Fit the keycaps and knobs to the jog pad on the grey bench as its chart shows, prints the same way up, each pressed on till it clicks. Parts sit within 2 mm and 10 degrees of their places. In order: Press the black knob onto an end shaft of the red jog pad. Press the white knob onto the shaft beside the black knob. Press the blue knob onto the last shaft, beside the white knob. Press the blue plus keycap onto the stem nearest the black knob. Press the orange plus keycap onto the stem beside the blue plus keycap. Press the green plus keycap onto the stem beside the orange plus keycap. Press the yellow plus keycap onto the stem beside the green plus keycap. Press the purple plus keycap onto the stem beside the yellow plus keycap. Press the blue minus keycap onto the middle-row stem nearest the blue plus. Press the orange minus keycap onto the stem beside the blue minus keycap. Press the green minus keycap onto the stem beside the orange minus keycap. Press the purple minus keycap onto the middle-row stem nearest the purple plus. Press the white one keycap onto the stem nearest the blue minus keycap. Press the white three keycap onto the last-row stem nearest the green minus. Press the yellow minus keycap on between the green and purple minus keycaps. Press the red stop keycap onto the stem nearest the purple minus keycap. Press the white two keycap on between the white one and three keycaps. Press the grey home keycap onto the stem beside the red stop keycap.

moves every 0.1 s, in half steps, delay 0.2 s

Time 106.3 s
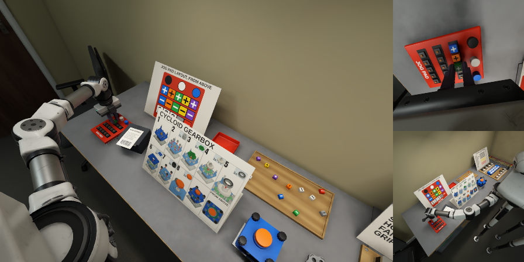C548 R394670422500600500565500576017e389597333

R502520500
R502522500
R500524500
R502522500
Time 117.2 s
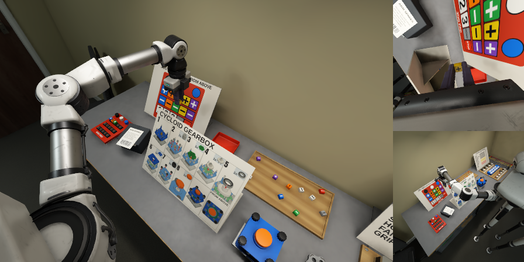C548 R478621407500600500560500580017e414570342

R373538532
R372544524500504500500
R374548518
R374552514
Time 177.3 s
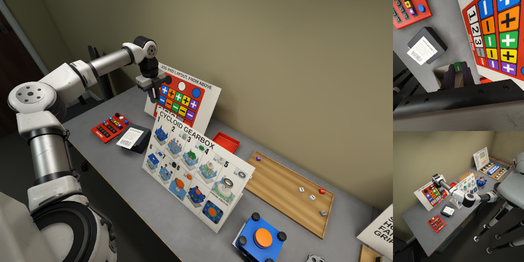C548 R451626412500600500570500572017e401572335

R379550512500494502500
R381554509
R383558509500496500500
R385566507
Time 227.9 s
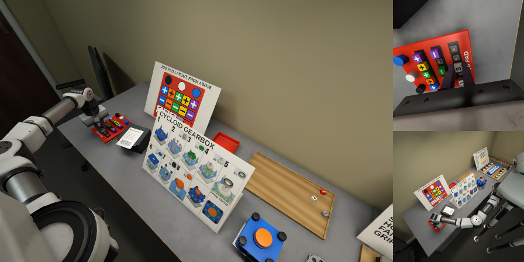C548 R382672408500600500436500424026e375603318

R502496500
R502474500
R508446501
R532420503
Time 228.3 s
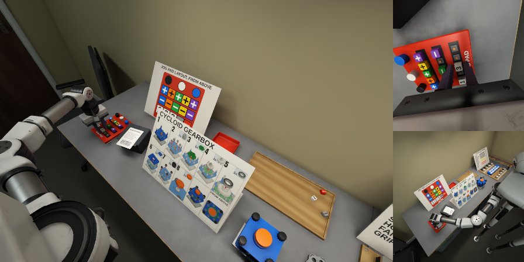C548 R382670408500600500436500424025e375602318

R564408505
R588410507
R602416508
R610424507500498500500
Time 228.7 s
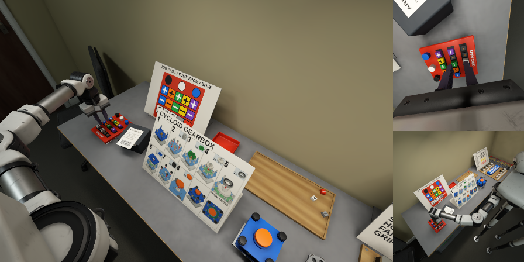C548 R394652409500600500436500424025e376592320

R616432505
R616438503502498502500
R618442501502498502500
R622448500502498502500
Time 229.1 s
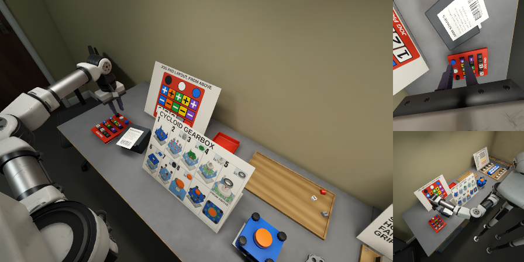C548 R418637410499600501437500423025e383584325

R625452498502496502500
R625458496
R625466492502496502500
R629474488502496502500
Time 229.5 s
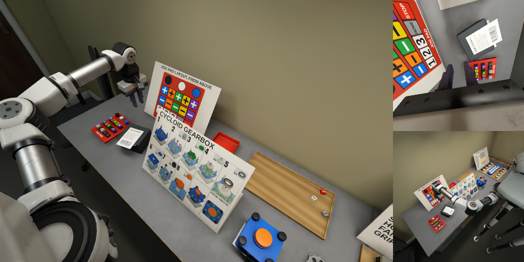C548 R444627410497600503438500421025e394577333

R630480482502496504500
R630490478502496504500
R628498474502496502500
R627506470502496502500
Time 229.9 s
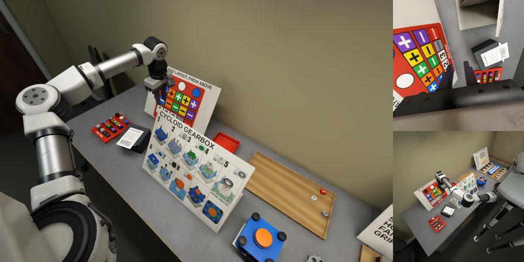C548 R471623406494600504441500419025e409573341

R625512466504496504500
R624520460504494504500
R620526453502494502500
R617532447502496502500
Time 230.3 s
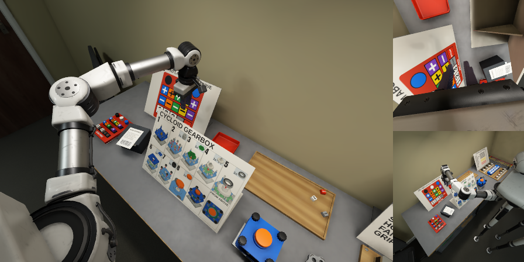C548 R498625398491599506444500417025e426572346

R613536443502496504500
R607540436504494504500
R602544430504494504500
R592548423502496504500
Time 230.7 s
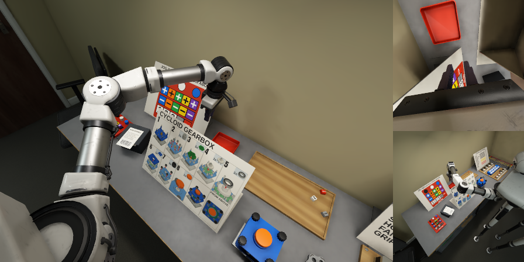C548 R522633386488599507447500415025e444574350

R587548415502496504500
R578548408504494504500
R572550401
R560552396502496502500
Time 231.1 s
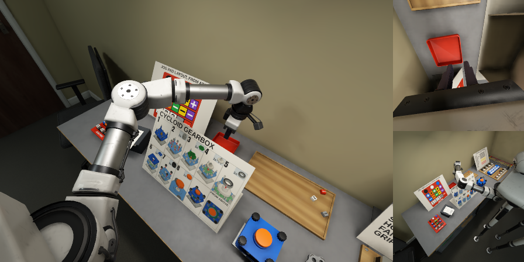C548 R540643369484598509451500413025e460578350

R553552394
R540550403500498502500
R529546418
R516540447
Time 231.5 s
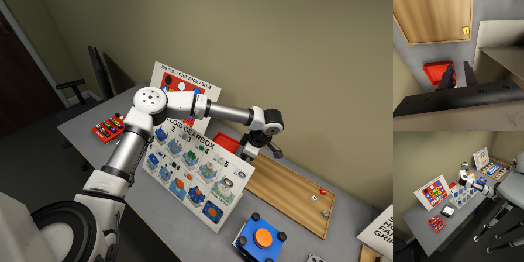C548 R551654347482598510452500412025e472582348

R508536473
R503526490
R500516498
hold
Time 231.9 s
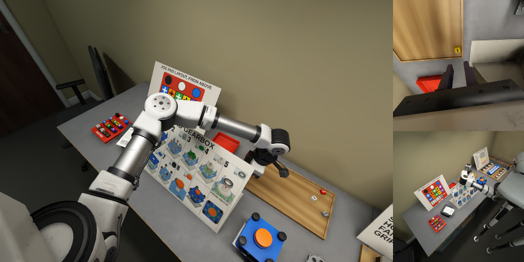C548 R554661339482598510453500412025e476585347

hold
R500500500
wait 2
Re507474493
R500502500e513446483
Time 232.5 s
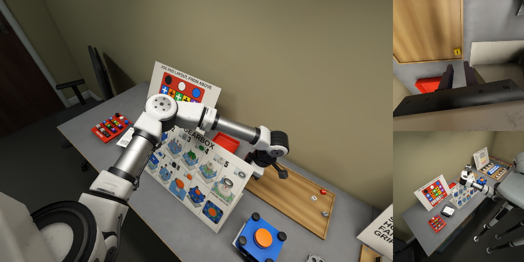C548 R554662339482598509453500412025e476586347

Re518432475
Re518436473
Re520438470
R500500498e523440466
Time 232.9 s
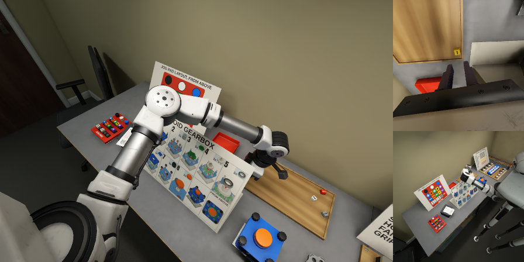C548 R554663339482598510453500412025e479574343

Re518456471
hold
hold
R500504502
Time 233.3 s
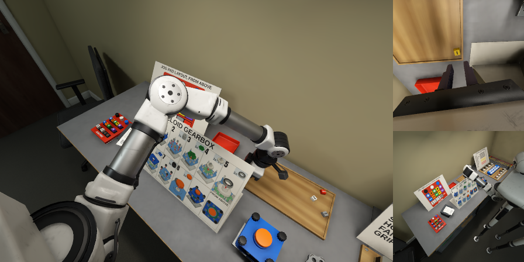C548 R554662339483598510453500412025e483565338

R504518500e503522510
R508536497500502500500e505544518
R508550497e504556520
R504554498e502560520
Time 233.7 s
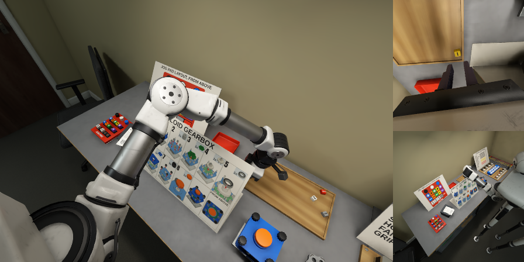C548 R554666339483598509452500412025e483569340

R502540500
R502524502
R507512509
R509508517
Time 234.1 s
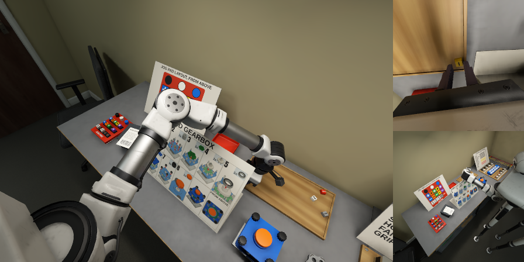C548 R555675339483598510452500412025e484578342

R507510515
R504512506
hold
R500504500
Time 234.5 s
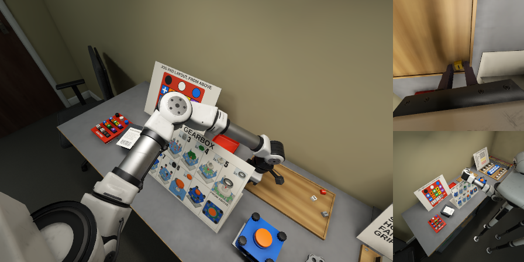C548 R556677342483598509452500412025e485580342

R500502500500500500484
hold
hold
hold
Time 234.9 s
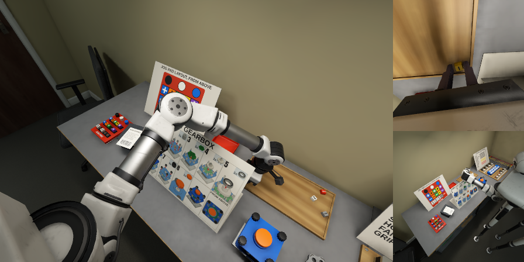C548 R557677342483598510452500412018e485581342

hold
hold
R500476500
R498446504
R488416523e466462503
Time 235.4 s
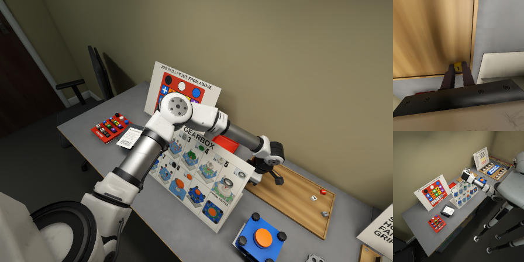C548 R557676341483598510452500412017e485580342

R474402546e447472514
R460404571500502500500e432478519
R449418586500504500500e428492522
R436430595e426492518
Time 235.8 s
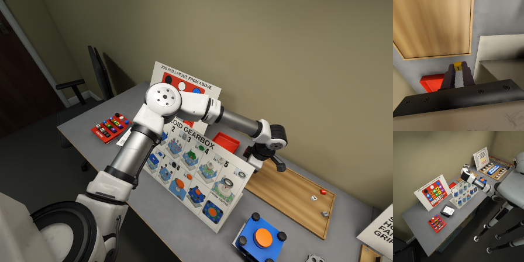C548 R552657350483598510451500413017e475573344

R428440599500504500500e424506520
R422446598500504500500e424506516
R416452594500504502500e429492506
R411452587502504502500
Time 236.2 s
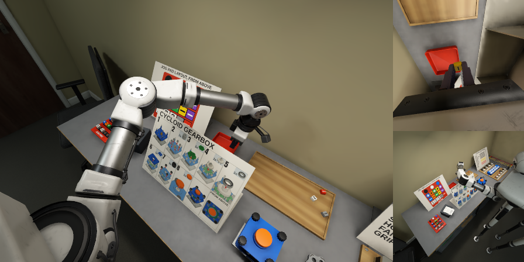C548 R537643370484598510449500414017e458573348

R405454581502506500500
R400456574500506500500e422490496
R394458570500504500500e418506497
R389462563500504500500e418506494
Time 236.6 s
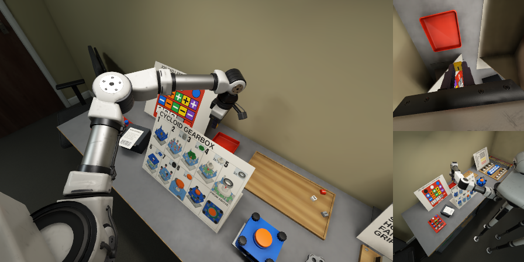C548 R518633388484598511445500416017e443570348

R383464555500504500500
R380468549500504502500
R378472544500504502500
R374482540500504500500
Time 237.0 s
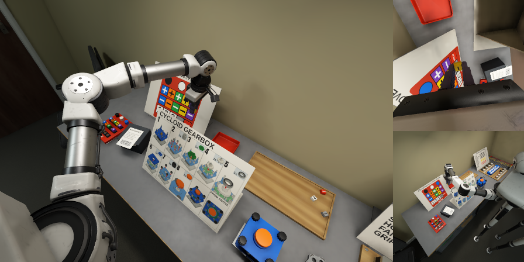C548 R493626400484598511443500418017e426569345

R371488534500504500500
R369498528500504500500
R370506524502504500500
R372518522502506500500
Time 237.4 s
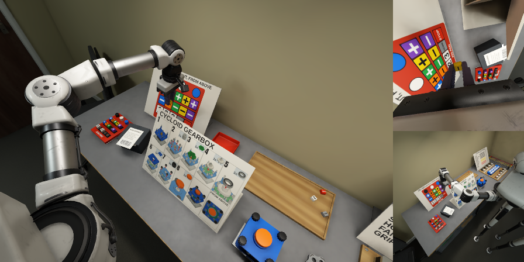C548 R466623407485598511440500420017e409569339

R372526518
R374536514500504502500
R377546510500504502500
R379556506
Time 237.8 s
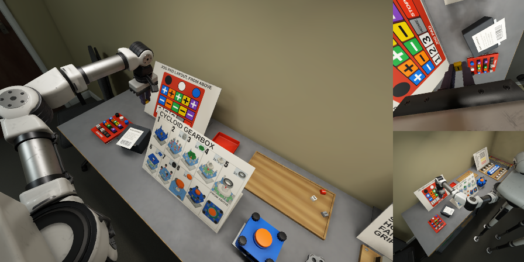C548 R439628411485598513437500422017e394572331

R381562505500502500500
R387570503
R392576501500502500500
R402576502
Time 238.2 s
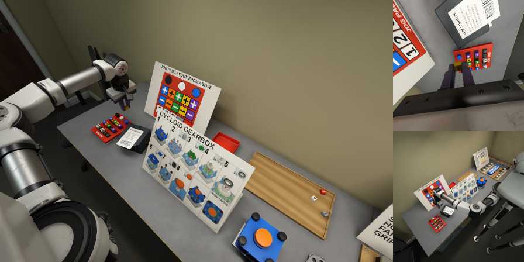C548 R414641413485598512436500423017e383580324

R414574499
R434570499
R450564498
R472554500
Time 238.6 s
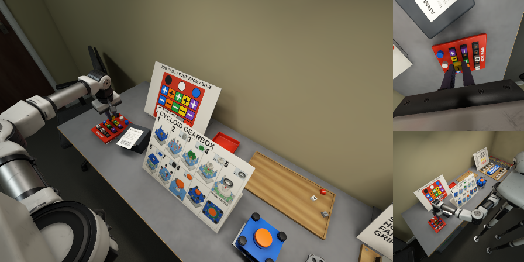C548 R396657413485598512435500424017e377589320

R486542499
R498528500
R500518500
hold
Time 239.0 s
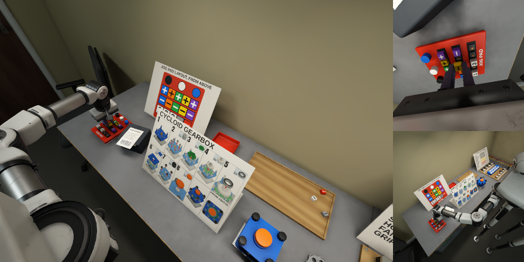C548 R392666413485598512435500424017e376594319

R500502500
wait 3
R500506498
R498514498502500500500
R498516498
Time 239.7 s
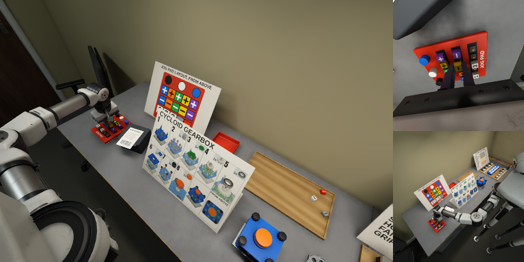C548 R392667413485598512435500424017e376594319

R500514498
R500512500
R500510500500500500510
R500506500500500500506
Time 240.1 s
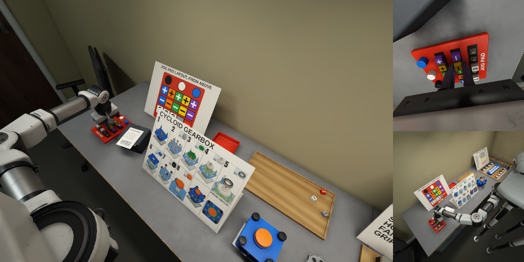C548 R392670412485598513435500424017e375596319

hold
hold
hold
hold
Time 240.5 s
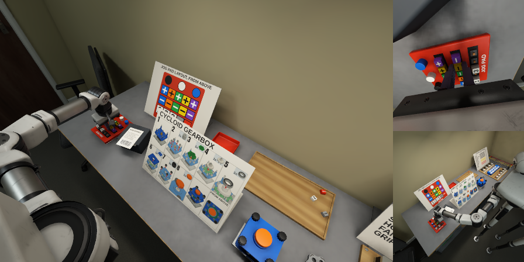C548 R392671412485598513435501424022e375596319

hold
R500500500496500496500
R502500500491500489500
R502502498485500483500
R502502498483500481500
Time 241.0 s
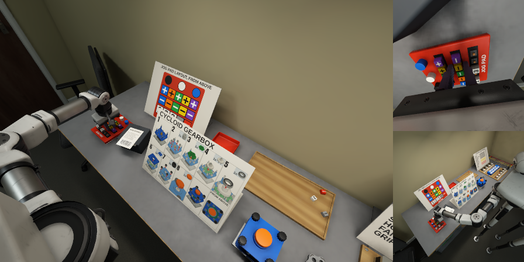C548 R392672412487599511435500424023e376597320

R502500498487500485500
R502500498493500489486
hold
R500500500498500498500
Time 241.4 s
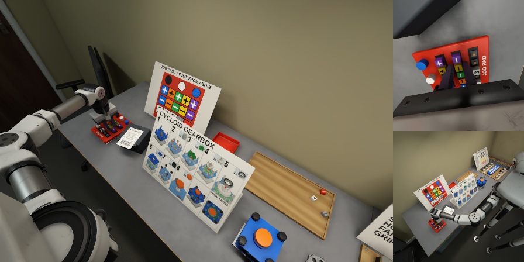C548 R392672412499600501436500424023e378600322

hold
hold
hold
hold
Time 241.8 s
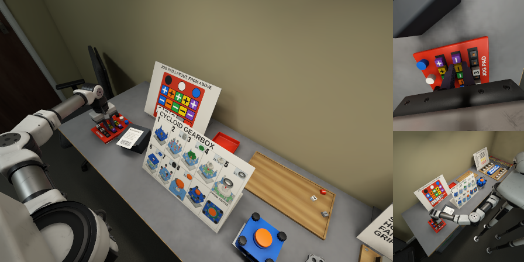C548 R392672412500600500436500424017e378600323

hold
R500504500
R500508500
R500516500
R500524500
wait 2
R500508500
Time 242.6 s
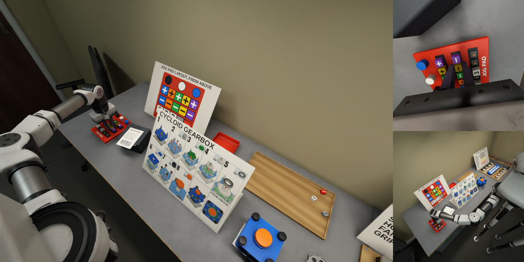C548 R392672412500600501436501424017e378600323

R500496500
R500494500
hold
hold
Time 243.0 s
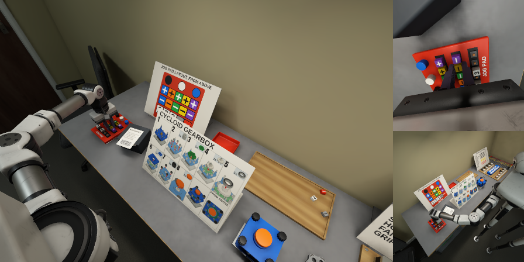C548 R392672412500600500436500424017e378600323

hold
hold
R500496500
R500498500500500500510
R500498500500500500508
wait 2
R500498500
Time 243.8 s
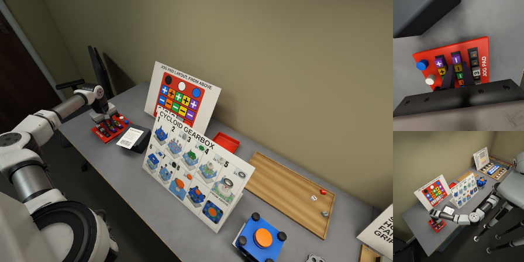C548 R392672412500600500436500424026e379600323

R500474500
R506446500
R524416500
R546400500500498500500
